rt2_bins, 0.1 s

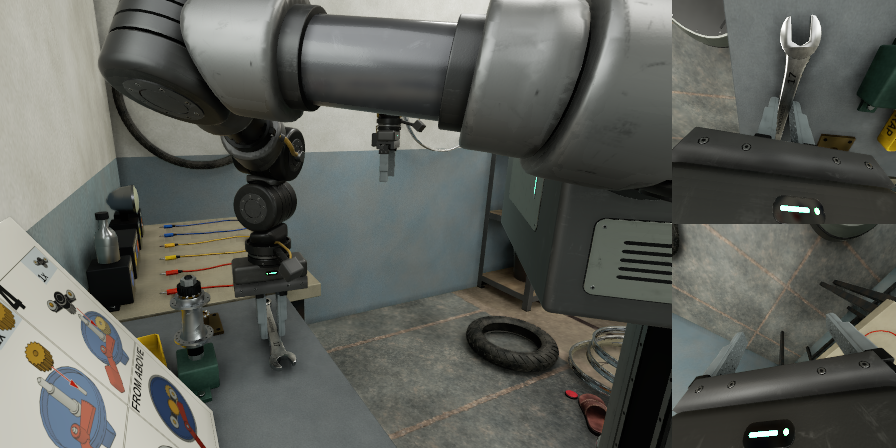R 396 -495 1008, 0 0 -100, 0 100 0, 110. L 487 56 822, -1 0 -100, 82 57 0, 17. Camera 231 547 1146, 28 -92 -26, -96 -29 1

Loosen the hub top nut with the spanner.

0 128 128 128 128 128 128 0 133 126 142 128 128 123 255
